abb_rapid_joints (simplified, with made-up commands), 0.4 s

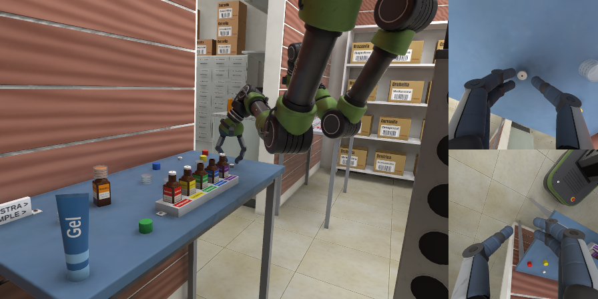R joints 17 20 124 -17 -111 -163, 501 -376 998, -5 5 -100, -70 71 7, 33, tips 0 -25 146, 12 24 146, -12 24 146. L joints -36 22 87 -36 -95 -115, 542 -46 821, -4 -3 -100, 81 59 -5, 25, tips 0 22 146, 12 -21 146, -12 -20 147. Torso joints 568. Base. Camera -155 765 1091, 66 -72 -22, -73 -68 4
T_ROB_R: MoveAbsJ [17.0,20.3,124.0,-17.0,-110.7,-162.7], v10, fine, tool0;
T_ROB_R: g_MoveTo 32.8;
T_ROB_R: Set_thumb [0.0,-25.5,145.7];
T_ROB_R: Set_index [11.5,24.4,146.4];
T_ROB_R: Set_middle [-11.5,24.4,146.4];
T_ROB_L: MoveAbsJ [-36.3,21.7,86.9,-35.6,-94.5,-114.8], v10, fine, tool0;
T_ROB_L: g_MoveTo 25.1;
T_ROB_L: Set_thumb [0.0,21.9,145.7];
T_ROB_L: Set_index [11.5,-20.5,146.2];
T_ROB_L: Set_middle [-11.5,-20.2,146.5];
Set_torso [567.7];
Set_base [0.0,0.0,0.0];

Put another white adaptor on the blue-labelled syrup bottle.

T_ROB_R: g_MoveTo 33.0;
T_ROB_R: Set_thumb [0.0,-25.8,145.8];
T_ROB_R: Set_index [11.5,24.7,146.5];
T_ROB_R: Set_middle [-11.5,24.7,146.5];
T_ROB_L: MoveAbsJ [-36.3,21.3,85.1,-35.5,-92.7,-113.6], v40, fine, tool0;
T_ROB_L: g_MoveTo 11.6;
T_ROB_L: Set_thumb [0.0,17.2,144.7];
T_ROB_L: Set_index [11.5,-18.2,146.2];
T_ROB_L: Set_middle [-11.5,-16.8,146.5];
Set_base [-0.1,0.0,0.0];
